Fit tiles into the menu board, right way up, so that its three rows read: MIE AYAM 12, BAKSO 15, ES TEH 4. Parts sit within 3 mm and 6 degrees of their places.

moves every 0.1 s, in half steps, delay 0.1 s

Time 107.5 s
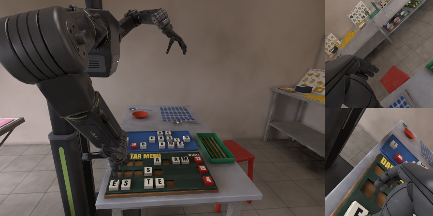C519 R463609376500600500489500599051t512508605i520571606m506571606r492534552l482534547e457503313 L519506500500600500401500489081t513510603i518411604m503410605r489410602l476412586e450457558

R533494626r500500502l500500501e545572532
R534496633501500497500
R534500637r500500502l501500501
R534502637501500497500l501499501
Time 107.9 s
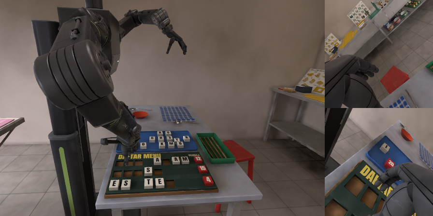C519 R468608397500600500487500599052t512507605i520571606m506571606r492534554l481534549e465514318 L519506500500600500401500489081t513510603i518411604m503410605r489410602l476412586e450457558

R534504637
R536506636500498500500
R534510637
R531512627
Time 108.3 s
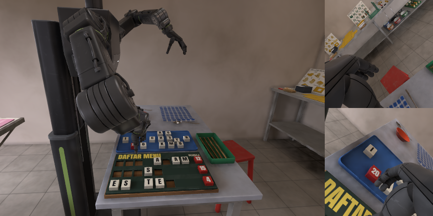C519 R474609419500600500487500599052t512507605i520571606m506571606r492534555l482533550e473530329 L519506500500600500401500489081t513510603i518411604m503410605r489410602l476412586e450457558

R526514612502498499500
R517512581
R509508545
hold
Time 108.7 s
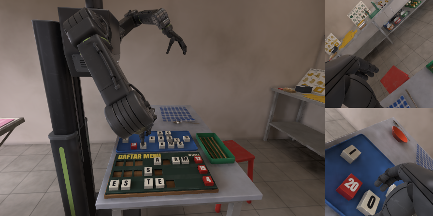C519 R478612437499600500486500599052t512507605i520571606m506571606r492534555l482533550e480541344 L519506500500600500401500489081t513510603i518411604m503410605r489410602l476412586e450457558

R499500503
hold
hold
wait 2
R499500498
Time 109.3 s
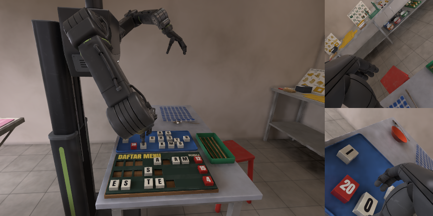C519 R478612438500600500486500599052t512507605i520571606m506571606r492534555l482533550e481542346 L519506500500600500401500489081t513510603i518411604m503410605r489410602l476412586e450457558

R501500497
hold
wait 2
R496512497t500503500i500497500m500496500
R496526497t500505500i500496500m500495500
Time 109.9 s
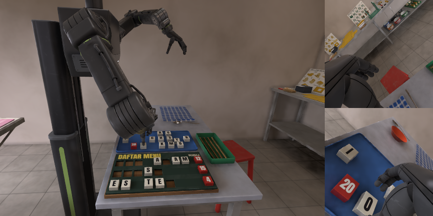C519 R479612438500600500486500599052t512507605i520571606m506571606r492534555l482533550e481542346 L519506500500600500401500489081t513510603i518411604m503410605r489410602l476412586e450457558

R496532497500498500500i500495500m500495500
R497530499t500504500i500495500m500494500
Rt500504500i500495500m500494500
Rt500504500i500494500m500494500
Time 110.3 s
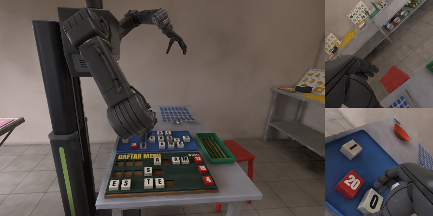C519 R478617438500600500485500599041t512512605i520566606m506565606r492534555l482533550e481543347 L519506500500600500401500489081t513510603i518411604m503410605r489410602l476412586e450457558

Rt500504500i500494500m500494500
R497496499t500501500i500494500m500499500
R498474501t500503499i499498499m500498499
R500452496t501509498i499497499m499496498r500500499
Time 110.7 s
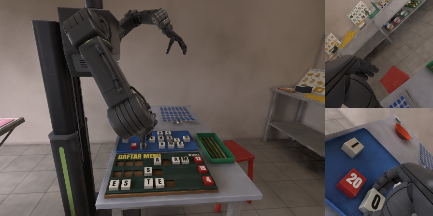C519 R478618438500600500485500599034t512514605i521560606m506560606r492534555l482533550e481544347 L519506500500600500401500489081t513510603i518411604m503410605r489410602l476412586e450457558

R508448476500502500500t501515497i499495498m499493497r500500497l500500498
R516458452t501516497i499493499m500493498l501500498
R529472423t501516497i499492498m500493498l501500498
R538480401500502500500r500500498l501500498
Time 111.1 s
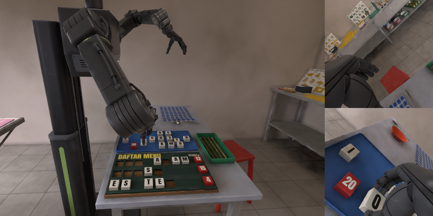C519 R479610435500600500485500599032t513515604i520560605m505559605r492534553l482533548e481540343 L519506500500600500401500489081t513510603i518411604m503410605r489410602l476412586e450457558

R543484388500504500500r500500498l500500498
R545488382r500500498l500500498
R544490380500504500500
R544494380498504501500r500500498l500500498
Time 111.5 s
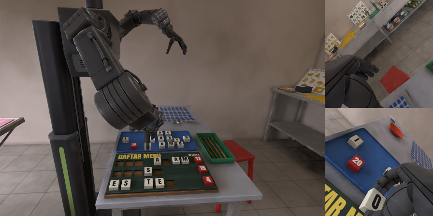C519 R486608418500600501487499599031t512515604i520559605m505559605r492534551l483533546e480527332 L519506500500600500401500489081t513510603i518411604m503410605r489410602l476412586e450457558

R545498382498504501500
R544502385500504500500
R540504396500504500500r500501498l500501499
R533508413
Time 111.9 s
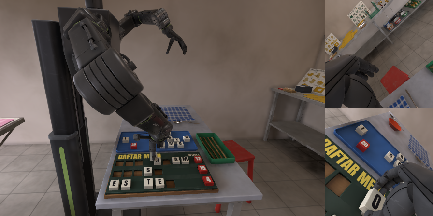C519 R494607398499600500489500599031t512515604i520559605m505559605r492534549l482533544e475517323 L519506500500600500401500489081t513510603i518411604m503410605r489410602l476412586e450457558

R521506443499502498500
hold
Rt501515497r499501499l500501500
hold
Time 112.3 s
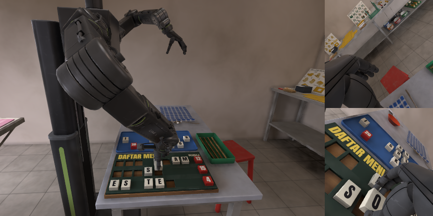C519 R499608387500600500491500600031t512515604i520559605m505559605r492535548l482534543e472514320 L519506499500600500401500489081t513510603i518411604m503410605r489410602l476412586e450457558

hold
hold
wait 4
R497512504500498500500
R498524505500496500500
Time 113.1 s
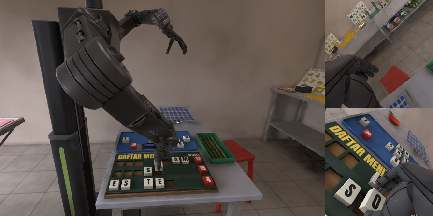C519 R499608387500600500491500600031t512515604i520559605m505559605r491536547l482535543e472514320 L519506500500600500401500489081t513510603i518411604m503410605r489410602l476412586e450457558

R498530505e518516514
R499526503
R498522501
R497518499
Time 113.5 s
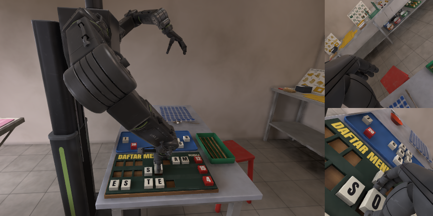C519 R499612387500600500489500599031t512515604i520559605m505559605r491536547l482535543e474516322 L519506500500600500401500489081t513510603i518411604m503410605r489410602l476412586e450457558

hold
hold
hold
hold
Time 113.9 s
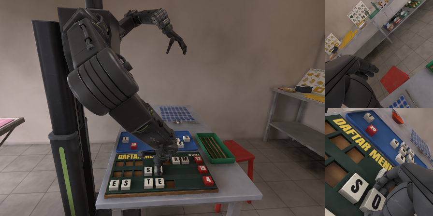C519 R499615387500600500489500599031t512515604i520559605m505559605r491536547l482535543e474518323 L519506500500600500401500489081t513510603i518411604m503410605r489410602l476412586e449457558

R498498501500498500500t500512498i500495499m500495498
Rt500504500i500498500m500498500
Rt500499500i500501500m500501500
R498496501t500499500m500501500
R498480501t500499500i500502500m500502500
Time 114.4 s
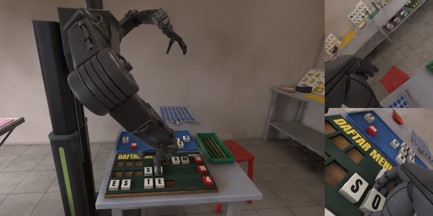C519 R499615387500600500488500599034t512514604i520560605m505560605r491536547l482535543e474518323 L519506500500600500401500489081t513510603i518411604m503410605r489410602l476412586e450457558

R500466504500502500500t500498500i500502500m500502500
R504462522t500496500i500506500m500506500r500500501l500500501
R510470548m500506500r500498503l500499503
R522480581500504500500t501499500r500499505
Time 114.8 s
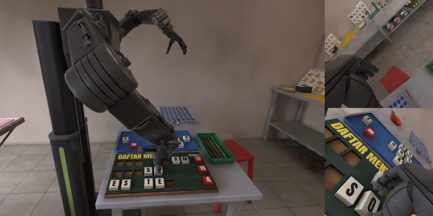C519 R499611388500600500489500599039t512511604i520563605m505563605r491536547l482535543e474516322 L519506500500600500401500489081t513510603i518411604m503410605r489410602l476412586e450457558

R531488603t501501500i500502500r500499503l501499504
R533492617500506500500r500500502l501499503
R534496624t500501500r500500502l501499503e572534569
R534500624502506499500
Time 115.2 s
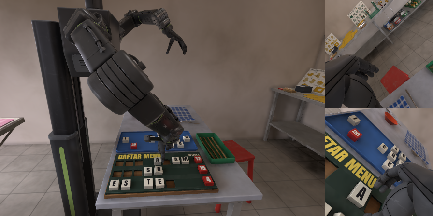C519 R504608403500600500491500600044t513511604i520567605m505567605r491534552l482533548e482519328 L519506500500600500401500489081t513510603i518411604m503410605r489410602l476412586e450457558

R534502624r500500502
R534506624502506499500r500500502l500500501
R533510622
R529516608500506500500r500500501
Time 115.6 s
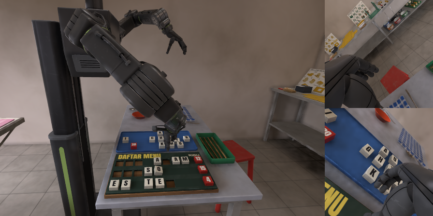C519 R509609424499600500493500600044t513511604i520567605m505568605r491534554l482532550e493526342 L519506500500600500401500489081t513510603i518411604m503410605r489410602l476412586e449457558

R525518590
R516514559
hold
hold
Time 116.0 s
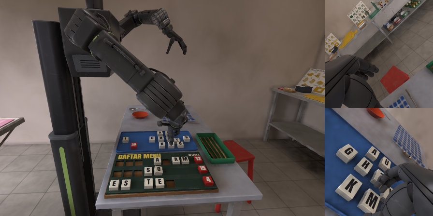C519 R514612440499600500496500600044t513511604i520567605m505568605r491534555l482532550e498532355 L519506500500600500401500489081t513510603i518411604m503410605r489410602l476412586e449457558

hold
R497498499
hold
R497504499
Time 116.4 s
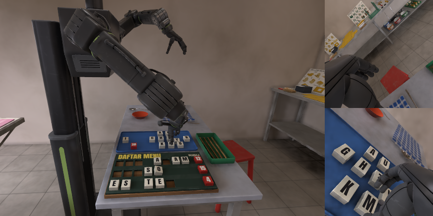C519 R514612441499600500496500600044t513511604i520567605m505568605r491534555l482532550e499532356 L519506500500600500401500489081t513510603i518411604m503410605r489410602l476412586e449457558

R499514498501502497500
R498522496
R498530496
R496528497
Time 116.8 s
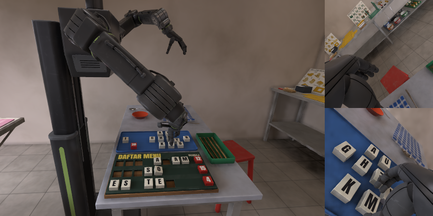C519 R514614441500600500497500600044t513511604i520567605m505568605r491534555l482532550e498533357 L519506500500600500401500489081t513510603i518411604m503410605r489410602l476412586e449457558

R497518499
hold
hold
hold
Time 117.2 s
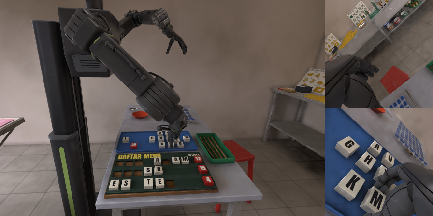C519 R514618441500600500497500600044t513511604i520567605m505568605r491534555l482532550e497535358 L519506500500600500401500489081t513510603i518411604m503410605r489410602l476412586e449457558

hold
hold
hold
R499498498
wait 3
Rt500505500i500495500m500495500
R497500499500498500500
Rt500505500i500495500m500495500
R497498499500500500500t500504500i500495500m500495500
Rt500499500i500495500m500495500
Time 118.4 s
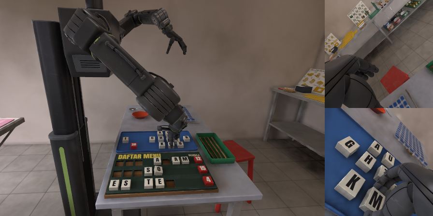C519 R514618441500600500496500600035t513515604i520563605m505563605r491534555l482532550e497535358 L519506500500600500401500489081t513510603i518411604m503410605r489410602l476412586e449457558

R499494498t500502500i500499500m500499500e505494502
R499474498t501510498i499498499m500498498r500500499l500501499e511482495
R496452497t501517497i499496499m500496498r500500497l501500498e509474482
R477448485t501516497i499494499m500494498l501500498
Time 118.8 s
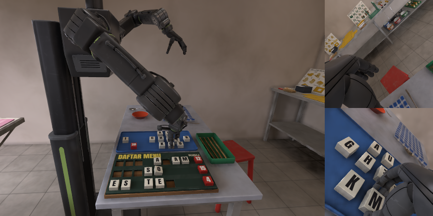C519 R514617441500600500497500600033t513515604i520561605m505561605r491534555l482533550e498534357 L519506500500600500401500489081t513510603i518411604m503410605r489410602l476412586e449457558

R454458469500498500500i499492499m499492498r500500498l501500498
R424472446m499491498r500500498l501500498
R406480431r500500498l500500498
R393484423501496502500m500492498r500500498l500500498
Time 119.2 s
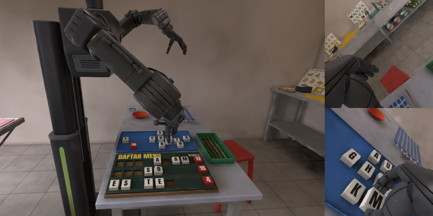C519 R509609437500600500496500600031t513517604i519561605m505561605r492534552l483533547e496530350 L519506500500600500401500489081t513510603i518411604m503410605r489410602l476412586e449457558

R390488421
R387490420r500500498l500501498
R387494420498496501500
R387496420
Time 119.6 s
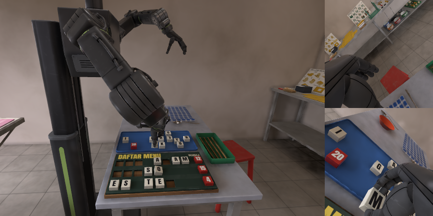C519 R491607423500600501494499600031t513517604i519561605m505561605r492534550l482533545e485528336 L519506500500600500401500489081t513510603i518411604m503410605r489410602l476412586e449457558

R387498420500496500500t500515497r500501499l500501499
R389500419500496500500
R390502422501496502500
R401506431
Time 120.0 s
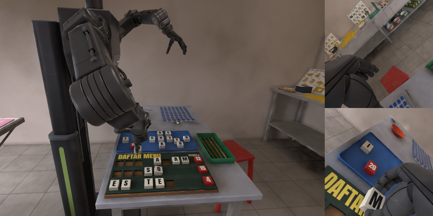C519 R473607410501600500492500600031t512517604i519561605m505561605r492534548l482534544e471524324 L519506500500600500401500489081t513510603i518411604m503410605r489410602l476412586e450457558

R417508440499496503500r500501499
R445506460
R470504479
R488502495500500500500
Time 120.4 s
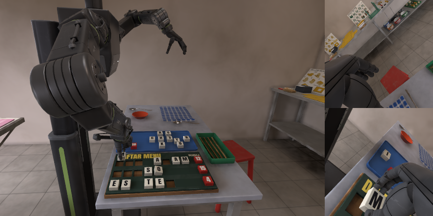C519 R459608399500600500491500600031t512517604i519561605m505561605r492535547l482535543e462518318 L519506500500600500401500489081t513510603i518411604m503410605r489410602l476412586e450457558

hold
hold
hold
R498512501
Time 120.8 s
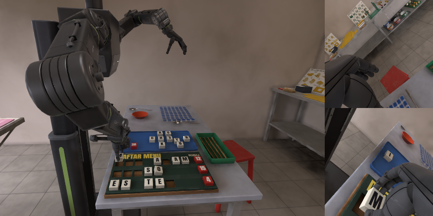C519 R458608398500600500490500600031t512517604i519561605m505561605r492535547l482535543e461518318 L519506500500600500401500489081t513510603i518411604m503410605r489410602l476412586e450457558

R496524502500502500500
R496530502
R499526503
R498522501
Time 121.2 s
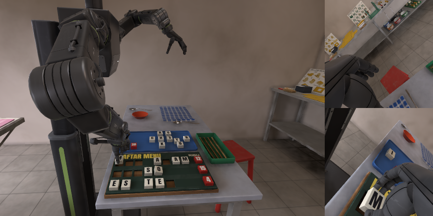C519 R457612399500600500491500600031t512517604i519561605m505561605r492535547l482535543e461520319 L519506500500600500401500489081t513510603i518411604m503410605r489410602l476412586e450457558

R500518500
R498514501
hold
hold
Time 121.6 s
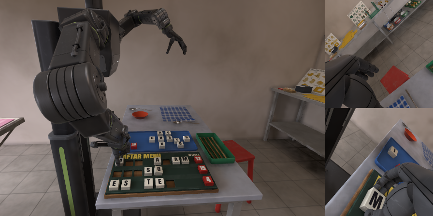C519 R458615399500600500491500600031t512517604i519561605m505561605r492535547l482535543e461522320 L519506500500600500401500489081t513510603i518411604m503410605r489410602l476412586e450457558

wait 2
Rt500508499i500496499m500496499
Rt500499500i500499500m500499500
R497498499i500501500m500501500
R499494498t500499500i500502500m500502500
